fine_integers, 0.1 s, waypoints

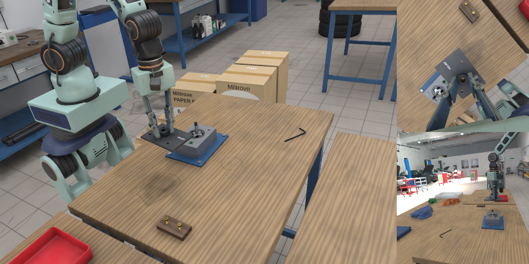R 413 -29 1038, -1 0 -100, -51 -86 0, 29. Base. Camera 928 -588 1477, -49 69 -53, 85 52 -11
41271,-2870,103803,30268,-8355,-88,2920,0,0,0

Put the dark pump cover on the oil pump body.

41750,2107,103803,27712,-14721,-109,1806,20,-26,5
